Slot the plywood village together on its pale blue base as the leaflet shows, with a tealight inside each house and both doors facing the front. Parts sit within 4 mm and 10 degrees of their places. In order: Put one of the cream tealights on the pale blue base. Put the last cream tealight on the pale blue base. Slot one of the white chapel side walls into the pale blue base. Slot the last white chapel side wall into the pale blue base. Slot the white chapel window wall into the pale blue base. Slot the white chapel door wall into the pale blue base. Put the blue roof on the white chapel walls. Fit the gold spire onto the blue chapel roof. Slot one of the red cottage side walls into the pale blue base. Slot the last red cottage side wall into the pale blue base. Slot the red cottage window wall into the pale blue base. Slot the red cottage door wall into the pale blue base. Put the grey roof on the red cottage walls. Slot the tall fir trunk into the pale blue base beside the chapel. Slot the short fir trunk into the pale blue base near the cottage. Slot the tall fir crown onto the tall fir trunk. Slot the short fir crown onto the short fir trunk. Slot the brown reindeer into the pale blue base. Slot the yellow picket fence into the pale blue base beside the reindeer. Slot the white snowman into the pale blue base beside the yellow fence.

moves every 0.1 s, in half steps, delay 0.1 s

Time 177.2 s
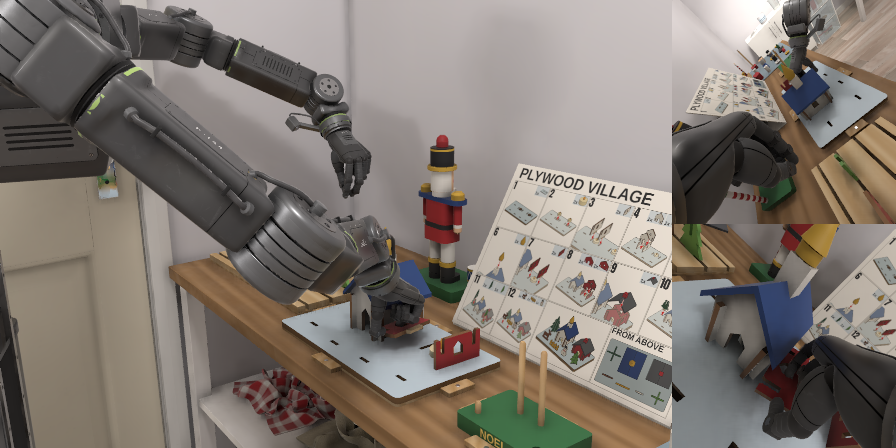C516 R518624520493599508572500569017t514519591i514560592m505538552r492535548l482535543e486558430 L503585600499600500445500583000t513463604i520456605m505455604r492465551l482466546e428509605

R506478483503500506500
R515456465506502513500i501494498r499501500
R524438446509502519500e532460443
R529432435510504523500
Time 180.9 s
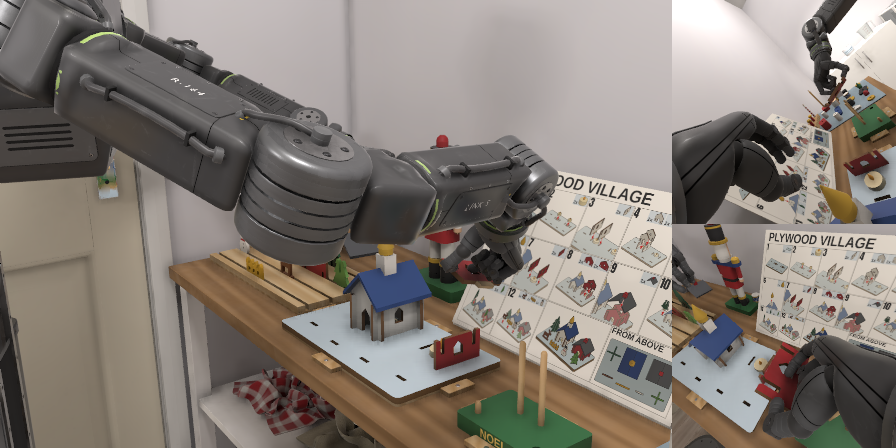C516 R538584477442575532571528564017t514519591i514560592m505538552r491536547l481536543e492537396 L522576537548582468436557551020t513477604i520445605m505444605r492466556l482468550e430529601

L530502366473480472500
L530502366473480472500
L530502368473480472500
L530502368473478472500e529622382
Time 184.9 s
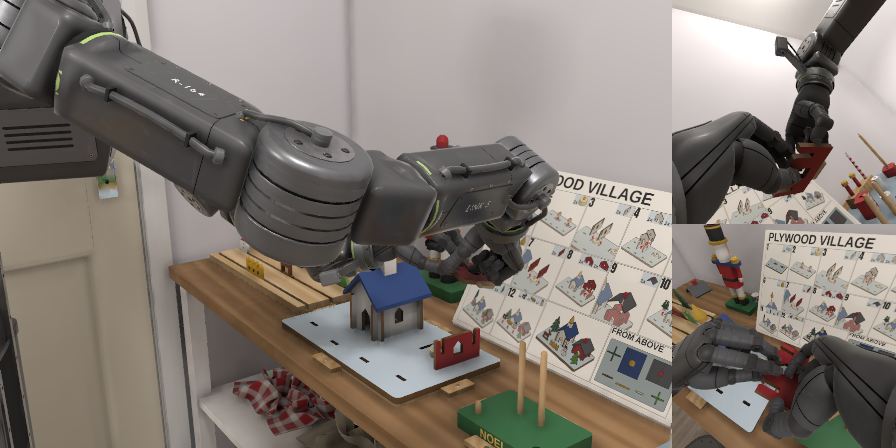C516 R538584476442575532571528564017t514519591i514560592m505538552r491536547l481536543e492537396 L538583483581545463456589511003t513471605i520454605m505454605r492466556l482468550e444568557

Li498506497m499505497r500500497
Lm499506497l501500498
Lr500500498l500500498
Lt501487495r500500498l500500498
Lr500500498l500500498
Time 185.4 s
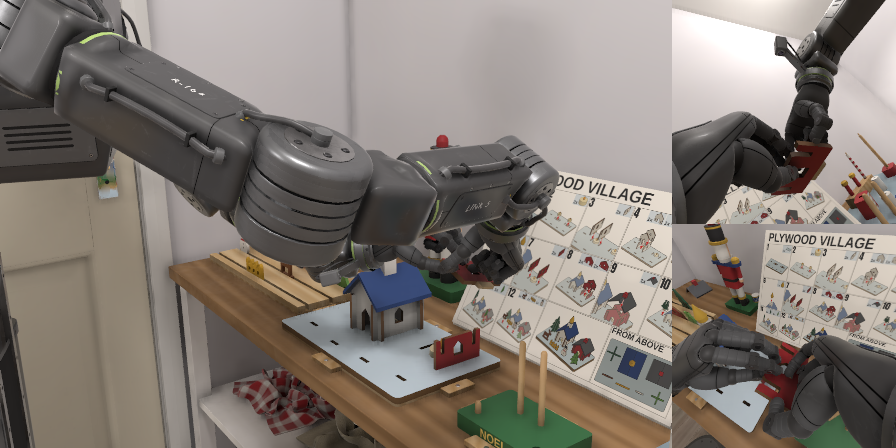C516 R538584476442575532571528564017t514519591i514560592m505538552r491536547l481536543e492537396 L538583483581545463456589511001t513468604i519454605m505454605r492467552l483467546e444568557

hold
Lr500500498l500500498
Rt500503500i500497499
Rt500501500i500499500
Rt500499500i500501500 Lr500499498l500499499
Rt500498500i500502500
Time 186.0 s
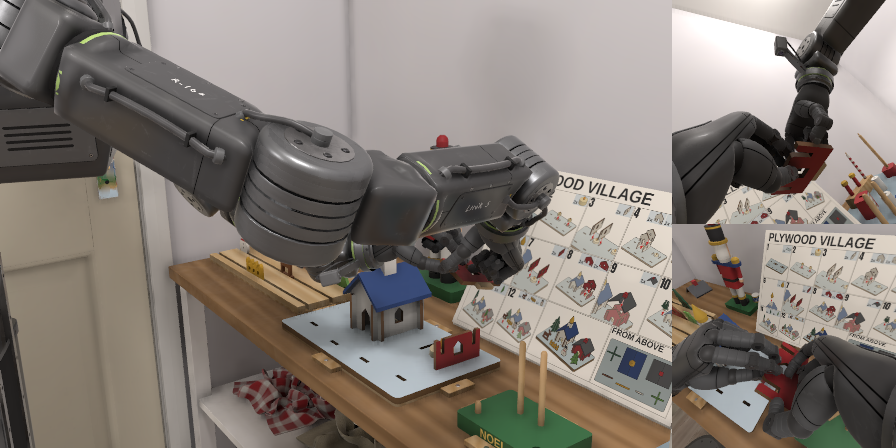C516 R538584476442575532571528564017t514519591i514560592m505538552r491536547l481536543e492537396 L538583483581545463456589511001t512468604i519454605m505454605r492467549l482467544e444568557

Rt500497500i500503500
Rt500496500i500504500
Rt499496500i499504500m500499502r500500501l500500501
Rm500500505r500499504l501498504 Lr499499499l500499499
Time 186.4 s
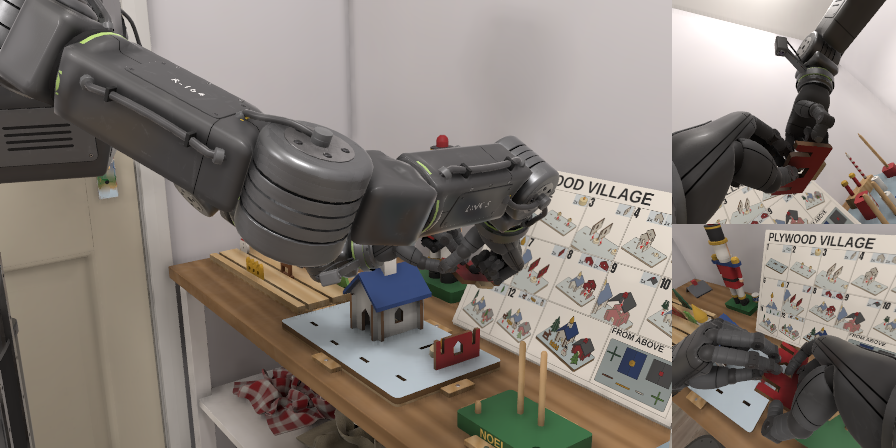C516 R538584476442575532571528564022t514516591i514563592m505538552r491536547l481536543e492537396 L538583483581545463456589511001t512468604i519454605m505454605r492466548l482466544e444568557

Rm500500505r500499503l500499503
Ri500500499m500500505r500499505l501498504
R504490497m500500504r500500503l500500503
R515476492m500499504l500500501
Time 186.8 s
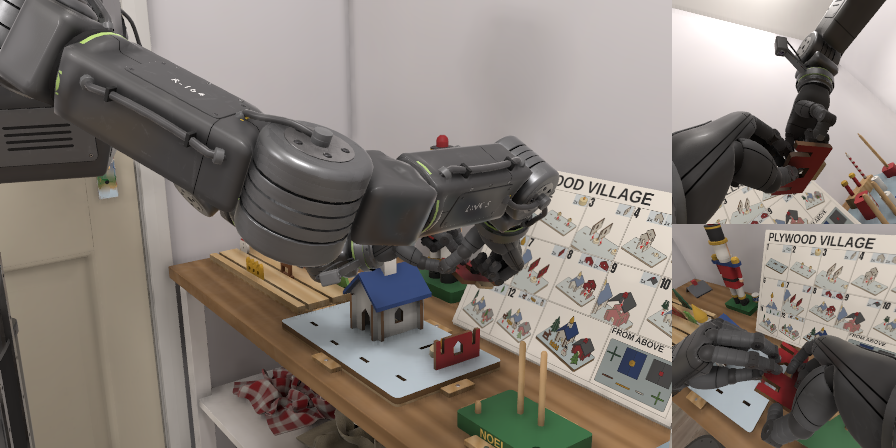C516 R538584476442575532571528564025t513514591i513565591m505537559r491535552l482533547e492537396 L538583483581545463456589511001t512468604i519454605m505454605r491465547l482465543e444568557

R524462486m500499503r500500502l500500501
R532456481l500500501
R532454481
R532454481r500500501
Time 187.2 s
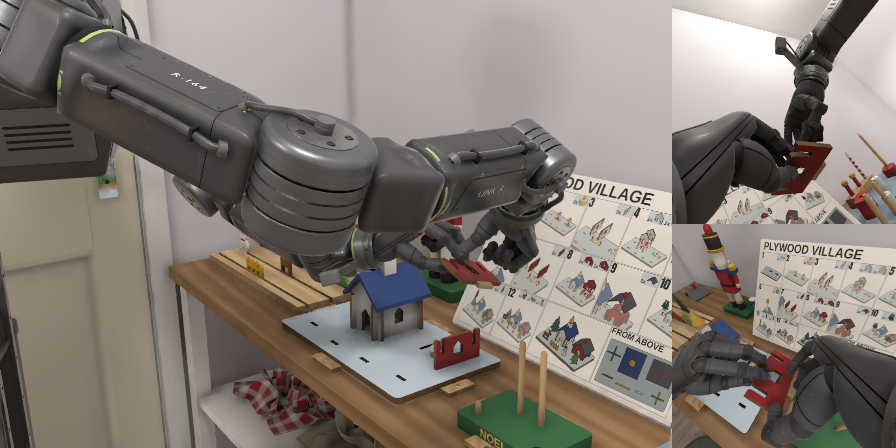C516 R542578474442575532571528564024t513514591i514565591m505536562r491535554l481534548e494535396 L538583483581545463456589511001t512468604i519454605m505454605r491465547l482465543e444568557

R524462486
R513476492r500499501l501500501
hold
hold
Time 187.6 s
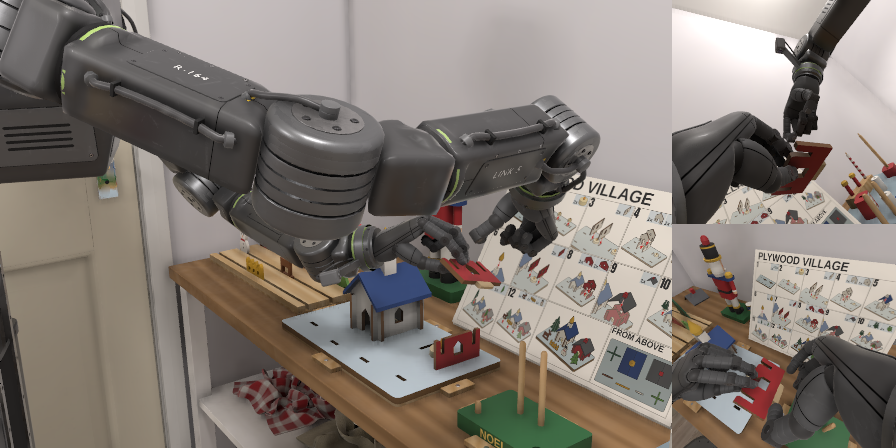C516 R546573472442575532571528564024t513514591i514565591m505536562r491534555l482534549e495532397 L538583483581545463456589511001t512468604i519454605m505454605r491465547l482465543e444568557

Rl500499500
R498498500
R498496498l500499500
R497482482497498494500
R496464460494498489500
R493450430491496479500
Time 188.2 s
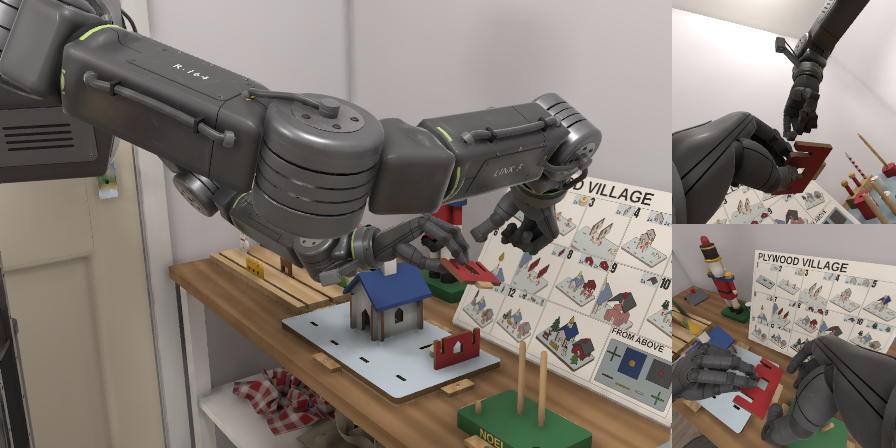C516 R547572471443576531571528564024t513514591i514565591m505536562r491534555l482533550e495531397 L538583483581545463456589511001t512468604i519454605m505454605r491465547l482465543e444568557

R492444408488494474500
R490442394485492470500e462458423
R491442388485490468500e458454423
R489442388485490468500
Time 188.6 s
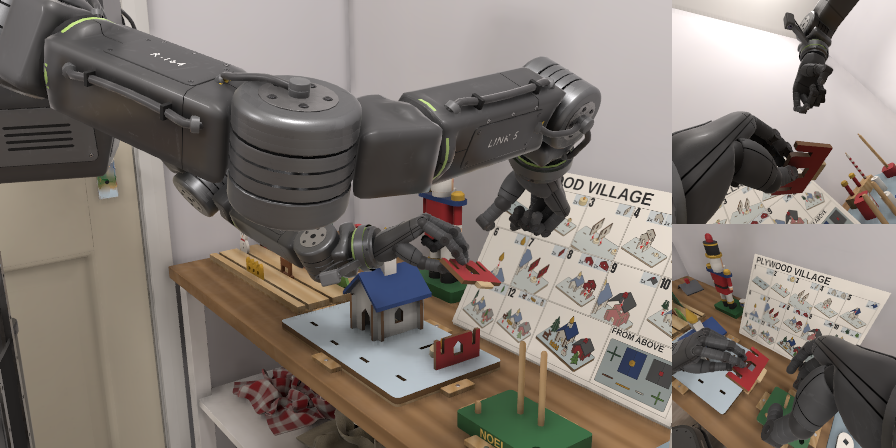C516 R546564457453585525573521565024t513514591i514565591m505536562r491534555l482533550e491526385 L538583483581545463456589511001t512468604i519454605m505454605r491465547l482465543e444568557

R489444388485490468500
R491442388485492468500
R491444388485492470500
R489444388485492470500
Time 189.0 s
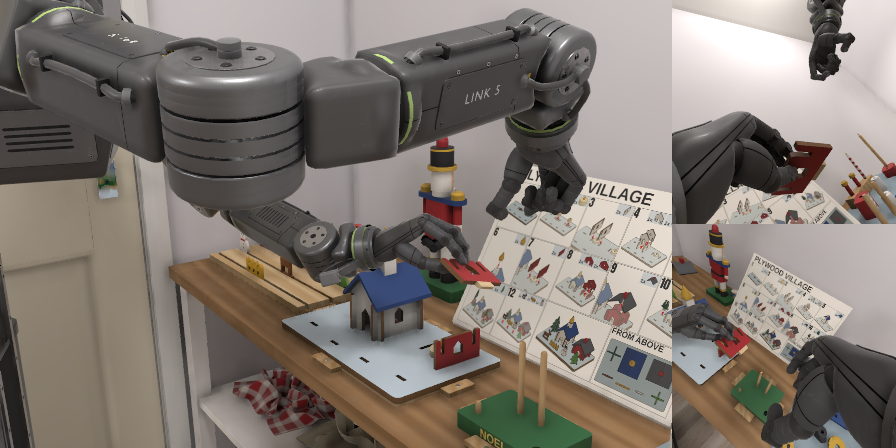C516 R546554435471595515573512568024t513514591i514565591m505536562r491534555l482533550e479517370 L538583483581545463456589511001t512468604i519454605m505454605r491465547l482465543e444569557

R489444388483490468500
R489444390483492468500
R490450396485492468500
R491474412488494474500
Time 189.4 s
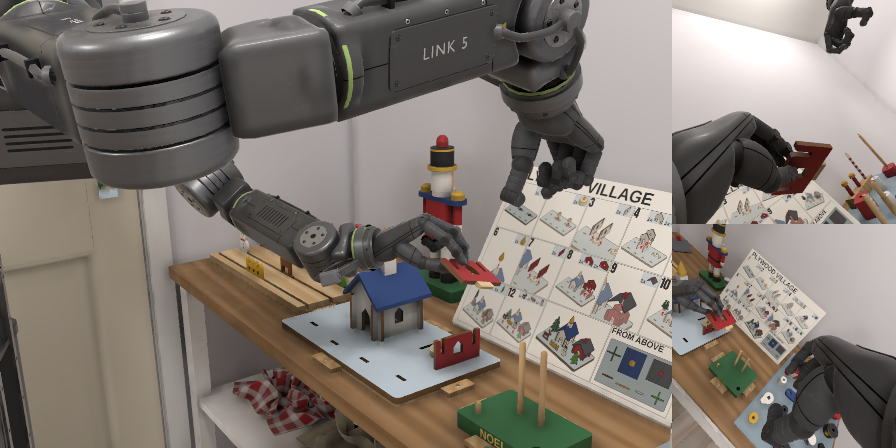C516 R546545416489599505571504570024t513514591i514565591m505536562r491534555l482533550e468512362 L538583483581545463456589511001t512468604i519454605m505454605r491465547l482465543e444569557

R492498432491494481500
R494510458
R497508480
R499502496498500498500
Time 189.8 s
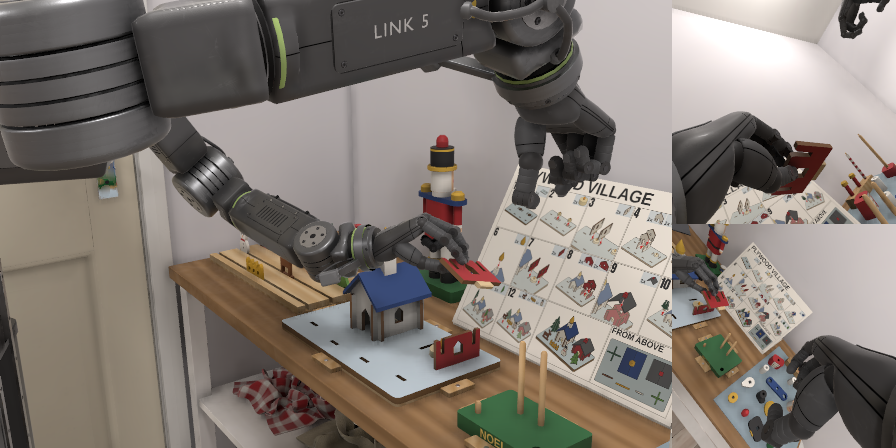C516 R545544405499600501569500572024t513514591i514565591m505536562r491534555l482533550e463510359 L538583483581545463456589511001t512468604i519454605m505454605r491465547l482465543e444569557

hold
R496498503
hold
hold
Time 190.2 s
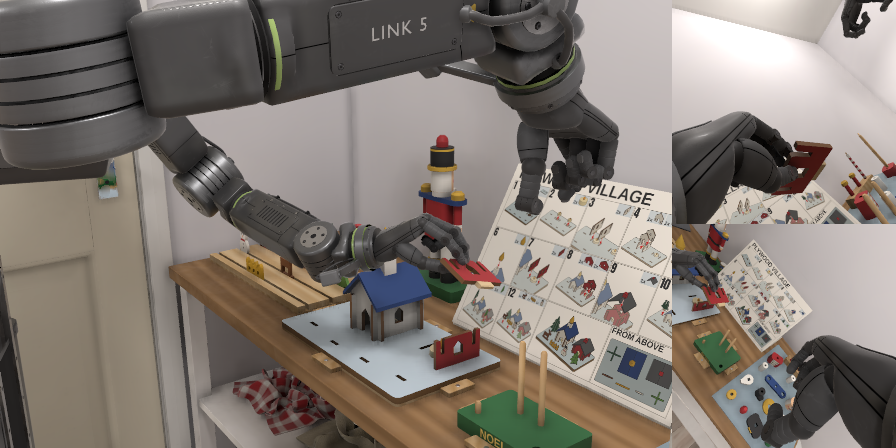C516 R545545404500600500569500572024t513514591i514565591m505536562r491534555l482533550e463510359 L538583483581545463456589511001t512468604i519454605m505454605r491465547l482465543e444569557

L496492499504506501500
L491484497511518504500e496492517
L484476498519532505500e490492526
L476474502525542504500e478500526
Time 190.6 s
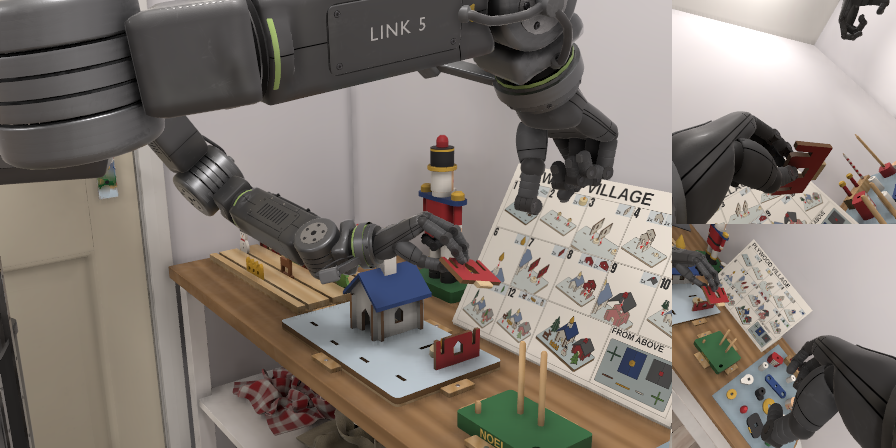C516 R545545404500600500569500572024t513514591i514565591m505536562r491534555l482533550e462509359 L538582482578548460455588516001t512468604i519454605m505454605r491465547l482465543e443568560

L473478506527544502500e468510515
L474488514527538502500e479502519
L477500520527528502500
L482506525525520502500
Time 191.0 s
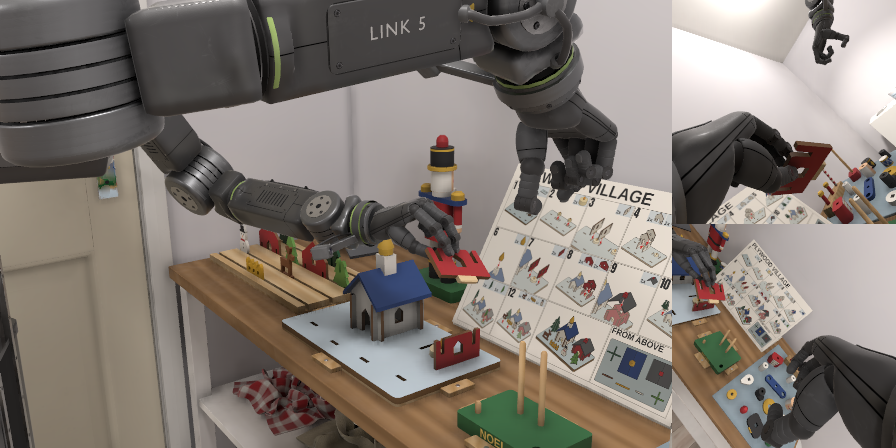C516 R545545404500600500569500572024t513514591i514565591m505536562r491534555l482533550e462509359 L534579482568554451460584537001t512468604i519454605m505454605r491465547l482465543e439569562

L486506524520516501500e529450556
L491504522e527458544
L494502513506506499500e518472526
hold
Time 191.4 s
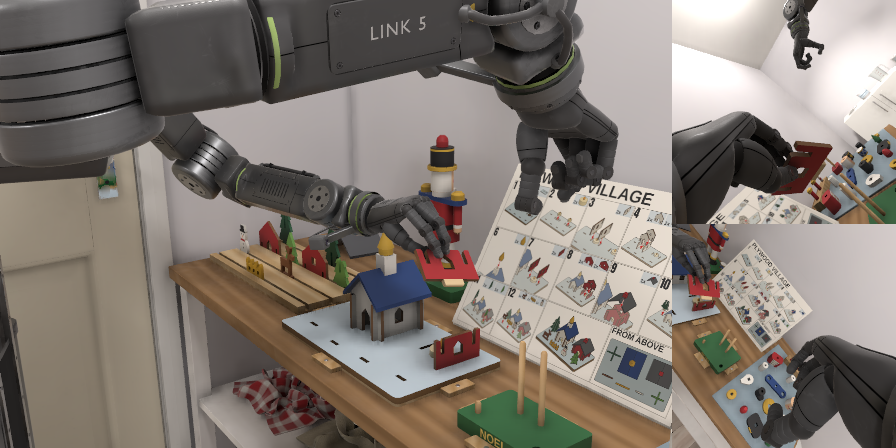C516 R545545405500600500569500572024t513514591i514565591m505536562r491534555l482533550e462510359 L532580486562561452463578551001t512468604i519454605m505454605r491465547l482465543e442562571

hold
hold
L496498501
hold
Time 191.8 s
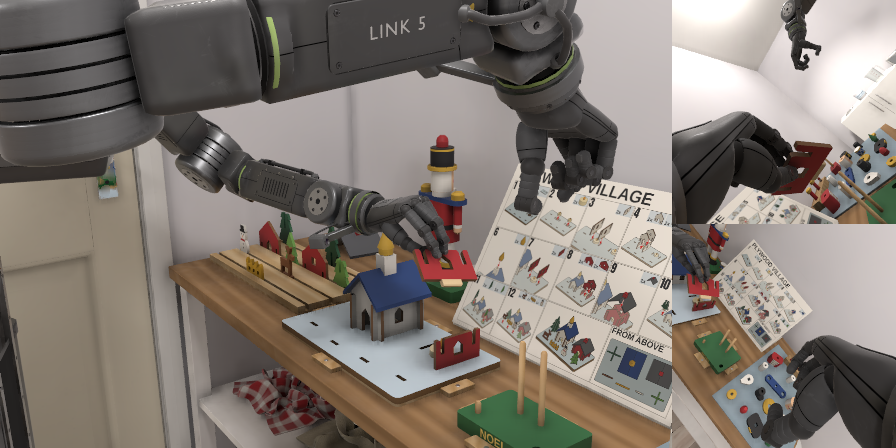C516 R545545404500600500569500572024t513514591i514565591m505536562r491534555l482533550e462509359 L531580487562561451464578552001t512468604i519454605m505454605r491465547l482465543e443561571

L499500504504502501500
L504504514519506505500
L516510536538506510500e528464524
L532512562553502514500e535450531
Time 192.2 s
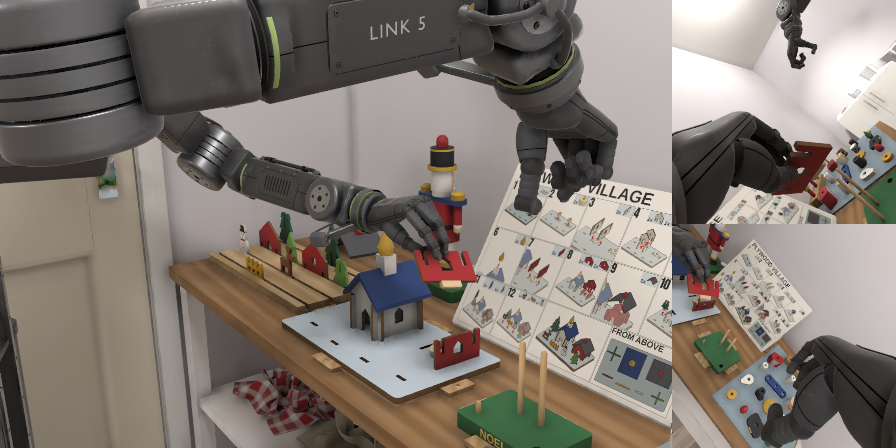C516 R545545404500600500569500572024t513514591i514565591m505536562r491534555l482533550e462509359 L532581488560565454464574557001t512468604i519454605m505454605r491465547l482465543e443561572

L540510579555492514500e535446531
L535504570542488510500t500487495i499506498m500507496r500499500e526458522
hold
L507498519
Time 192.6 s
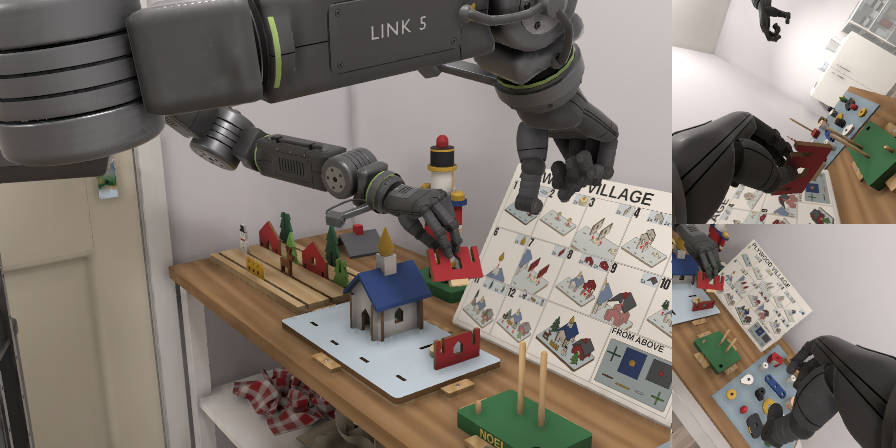C516 R545545405500600500569500572024t513514591i514565591m505536562r491534555l482533550e462509359 L538583499556579475457553573001t512468604i519454605m505454604r491465547l482465543e448553576

L499498506
hold
hold
L492506513509498503500
L488518526519498505500
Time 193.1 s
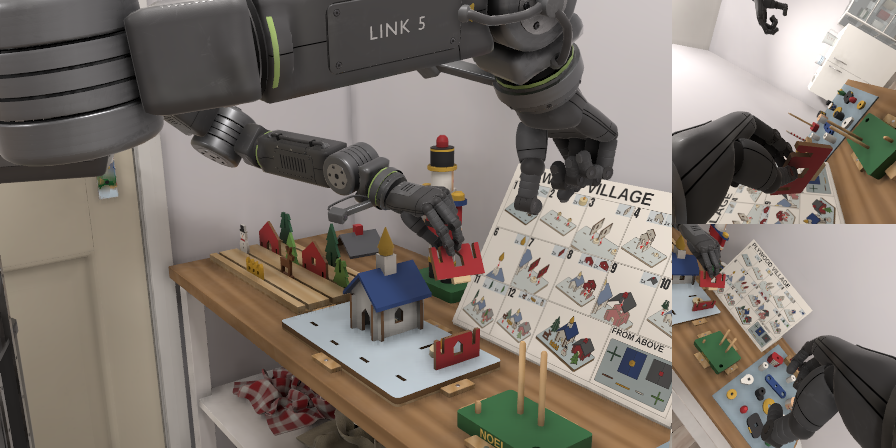C516 R545545404500600500569500572024t513514591i514565591m505536562r491534555l482533550e462509359 L538583501556580478456551574001t512468604i520454605m505454604r491464547l482465543e449552577

L484544539530498510500
L481570545536498511500
L479590550538496512500
L478596552540496512500
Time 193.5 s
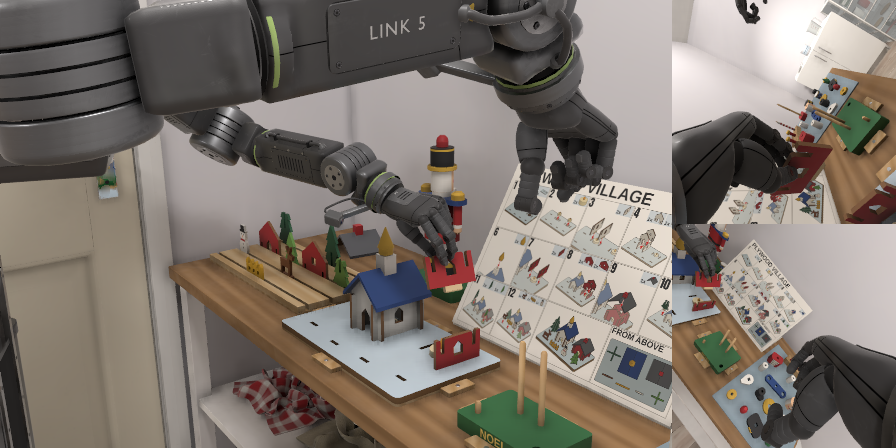C516 R545545404500600500569500572024t513514591i514565591m505536562r491534555l482533550e462509359 L536590506552585490453538580001t512468604i520454605m505454604r491464547l482465543e448551579

L477596550540496512500
L479590548538498512500
L484580539532498509500
L486568530521498507500
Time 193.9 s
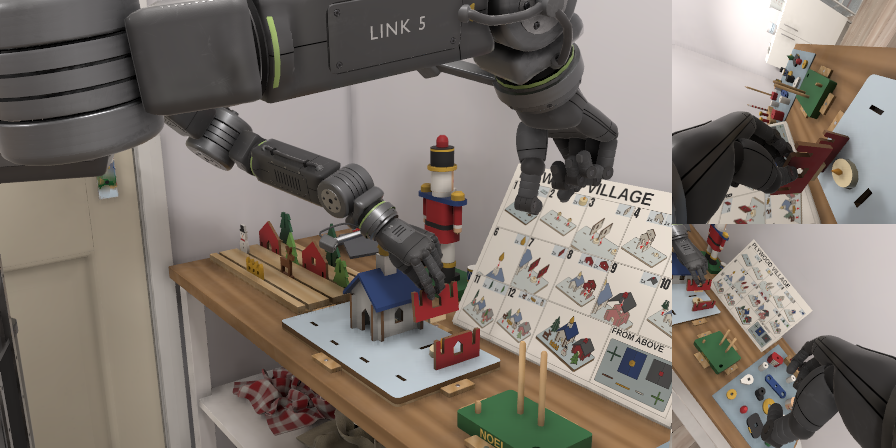C516 R545545404500600500569500572024t513514591i514565591m505536562r491534555l482533550e462509359 L533606515546588511450516585001t512468604i520454605m505454604r491464547l482465543e446553578

L491546520
L494524511506500501500
hold
hold
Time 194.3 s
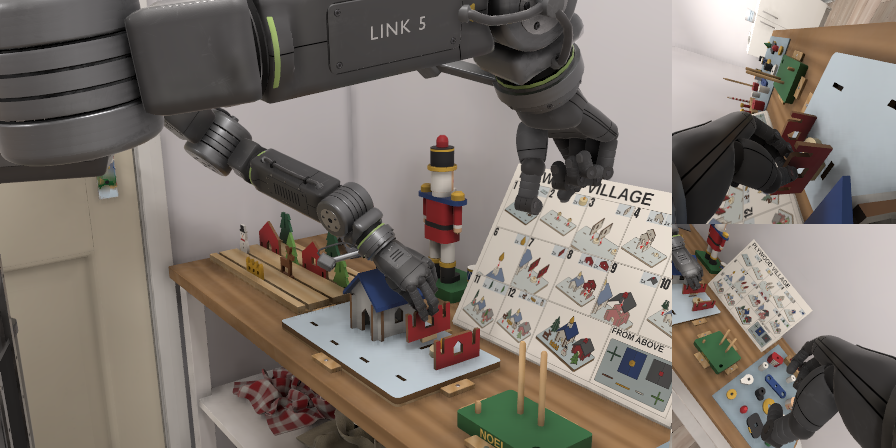C516 R545545404500600500569500572024t513514591i514565591m505536562r491534555l482533550e462509359 L531615519543588519449507586001t512468604i520454605m505454604r491464547l482465543e446555576

hold
L498504500498498502500t502487495m500506497
L498508498497496505500
L498514498497498505500
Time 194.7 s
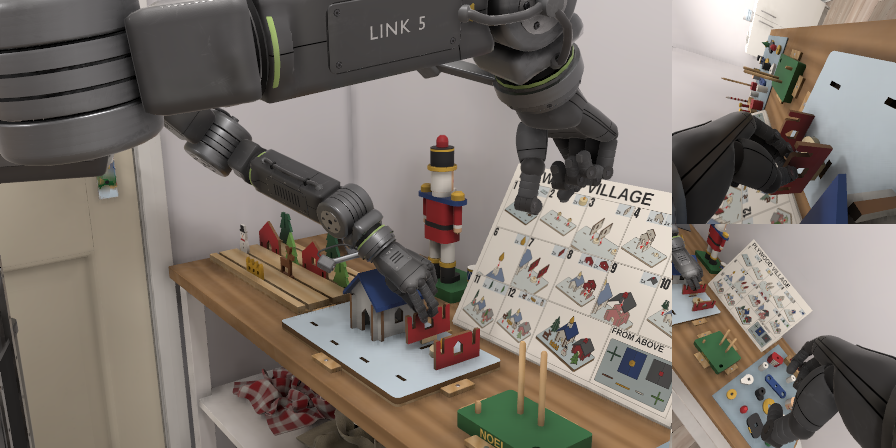C516 R545545404500600500569500572024t513514591i514565591m505536562r491534555l482533550e462509359 L531616519542589520448506585001t512468604i520454605m506454604r491464547l482465543e446555575

L498514500
L496510501498500502500
hold
hold
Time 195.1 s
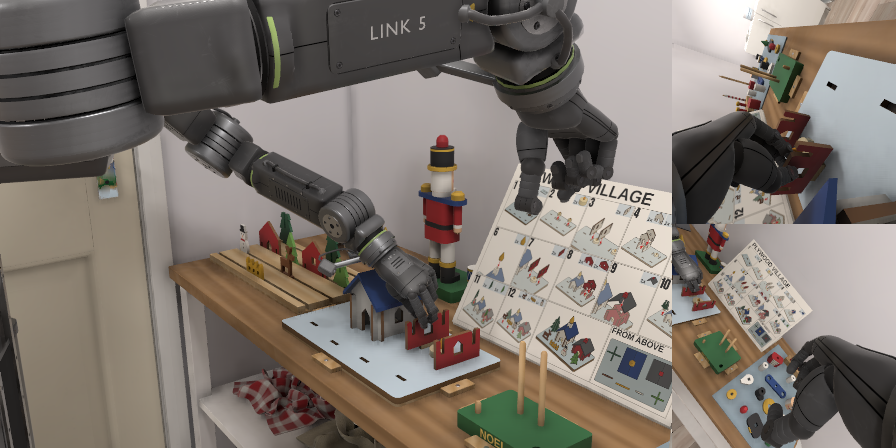C516 R545545404500600500569500572024t513514591i514565591m505536562r491534555l482533550e462509359 L531618519541589519448506585001t512468604i520454605m506454604r491464547l482465543e446556575

L498500502
hold
hold
Lt502481492i498510496m499510496
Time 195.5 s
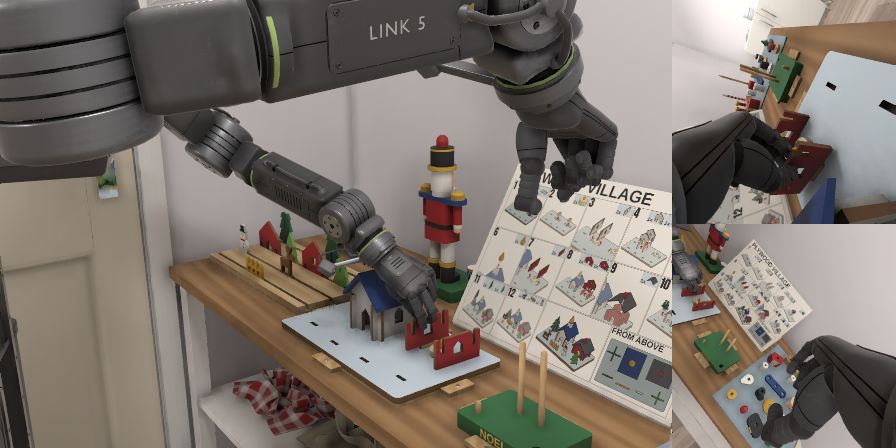C516 R545545404500600500569500572024t513514591i514565591m505536562r491534555l482533550e462509359 L531618519540590519448506585001t512468604i520454605m506454604r491464547l482465543e447556575

L498500502t503477489i498512495m499511494
L498504502
L498508502t503476489i497512495m498511494
L498512502
L498514502
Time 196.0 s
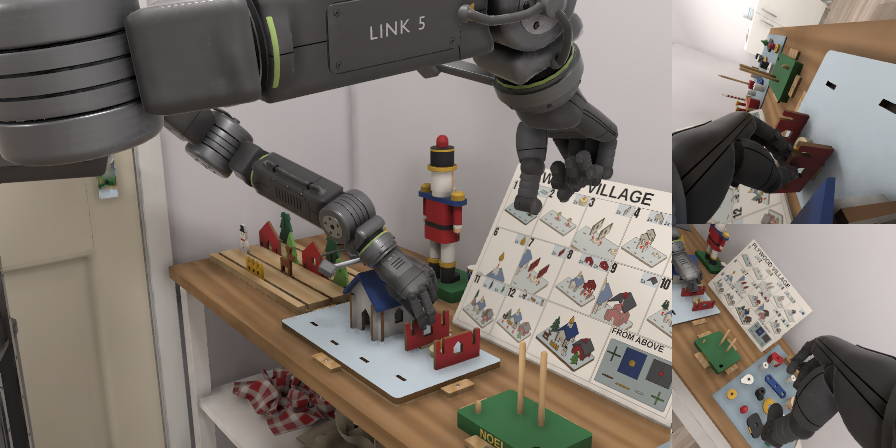C516 R545545404500600500569500572024t513514591i514565591m505536562r491534555l482533550e462509359 L531619519541589519447506585000t513467604i520455605m508454604r491464547l482465543e447556575

hold
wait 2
Lt503482492i499509496m498509496
L498502502t501494498i500503499m499503499
L498500502t500501500i500499500m500499500
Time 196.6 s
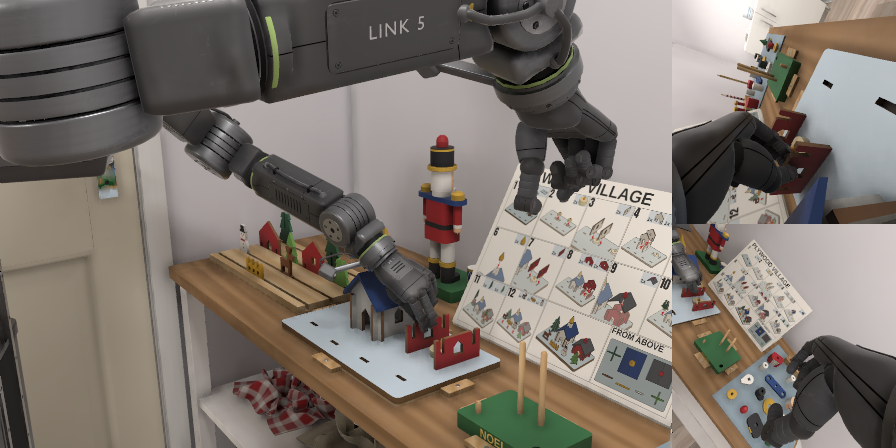C516 R545545404500600500569500572024t513514591i514565591m505536562r491534555l482533550e463509359 L531620519541589519447506585001t512467604i518454605m507454604r491464547l482465543e447556574

L498496502t500501500i500499500
L498486502t500502500i500498500m501498500
L498472500t500502500i500498500m500498500
L498462500t500505500i500494500m500494500r500501501l500500501
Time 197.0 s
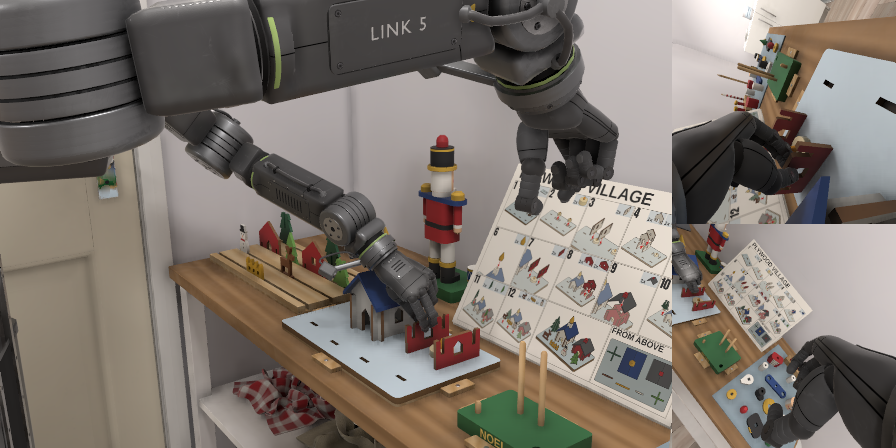C516 R545545404500600500569500572024t513514591i514565591m505536562r491534555l482533550e463509359 L531619519540590519447506585005t512470604i518452605m507452605r491464547l482465543e447556574

L496458501t501506500i500493500m500493500r500501504l501502502
L496468501i501494500r500501503l500502504
Lm499497500r500501506l500501503
Lt500502500l500500502
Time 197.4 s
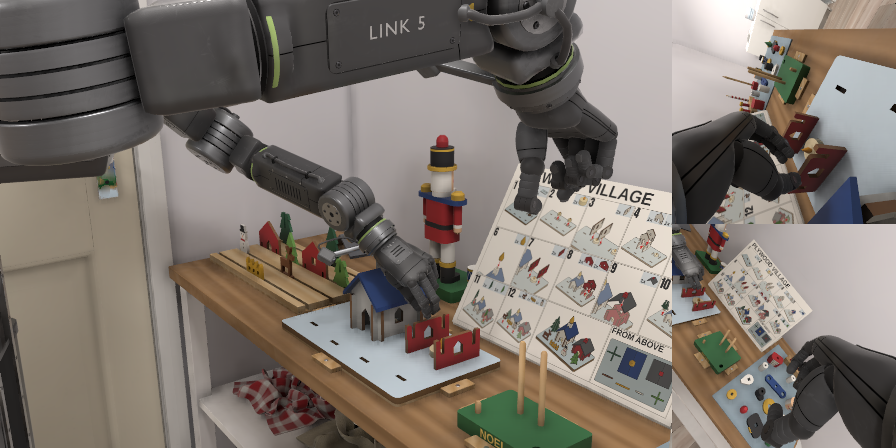C516 R545545404500600500569500572024t513514591i514565591m505536562r491534555l482533550e462509359 L531613519541589519447506585018t512476604i519445605m507445605r491465550l482467546e447554577

Lm498500500l501500501
Lr500500502l501500501
Ll500500501
L491484505498496500500l500500501
L476456514496490501500l500500501
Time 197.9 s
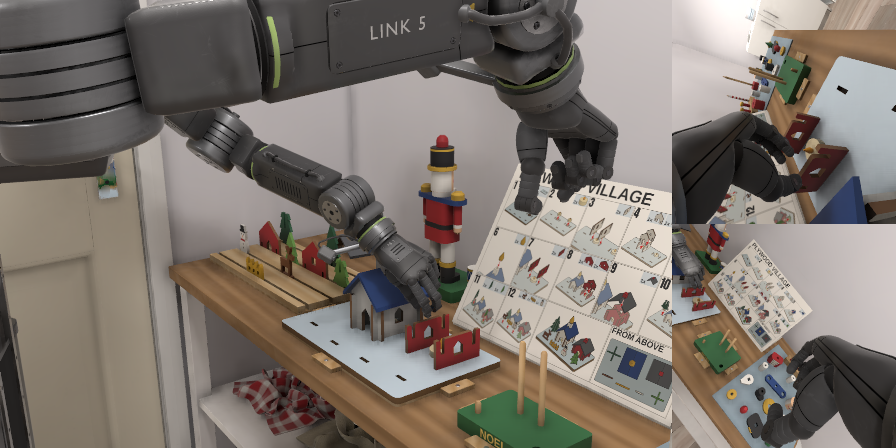C516 R545545404500600500569500572024t513514591i514565591m505536562r491534555l482533550e462509359 L531613519540590519447506585019t512477604i519445605m505445605r492466555l482467548e447554577

L457430525494482501500l500500501
L439414536492474501500l500500501
L426420544490468502500l500500501
L416440549488462502500l500500501
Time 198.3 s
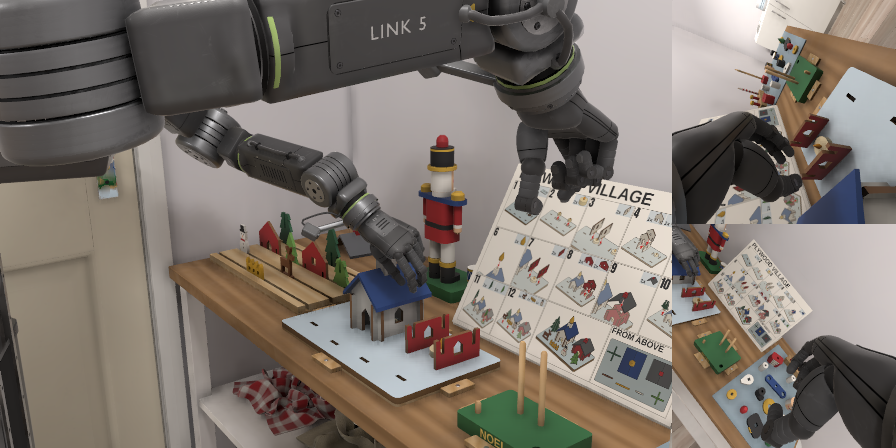C516 R545545404500600500569500572024t513514591i514565591m505536562r491534555l482533550e462509359 L522600524537591520437509577019t512477604i519445605m505445605r492466555l482467549e438552584

L414464558486458504500
L409484568486454504500l501500501e410486544
L419494577486454504500
L435498579486454504500
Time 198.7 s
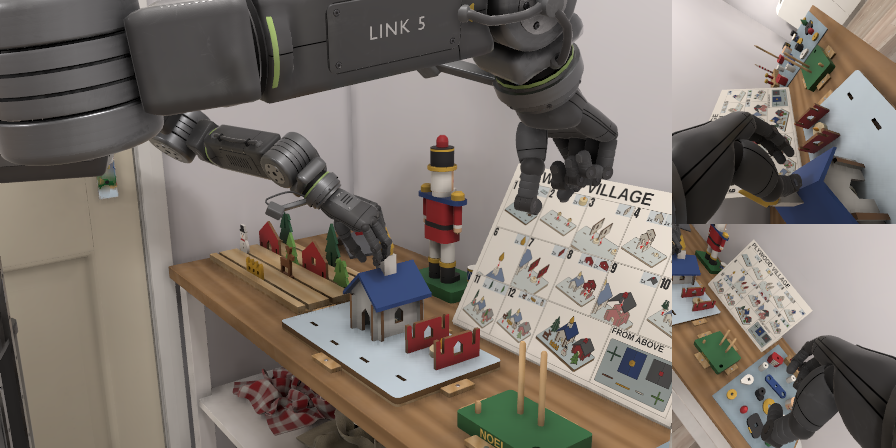C516 R545545404500600500569500572024t513514591i514565591m505536562r491534555l482533550e462509359 L508596534530593521420513558019t512477604i519445605m505445605r492466555l482467550e423550592

L452498582484454504500
L465500592486454504500
L471500602486454504500
L474500607486454504500
